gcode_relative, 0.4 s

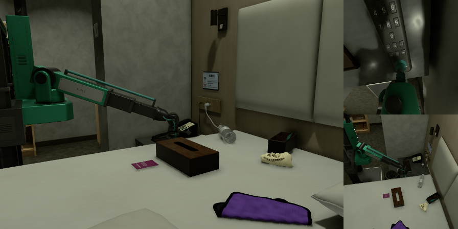R 651 -290 517, 1 0 -100, 0 -100 0, 0. Camera -47 -1568 1007, 47 87 -18, 88 -48 -1

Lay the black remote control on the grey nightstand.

G91 G1 X0.0 Y0.0 Z0.0 A0.0 B0.0 C0.0 S40.0
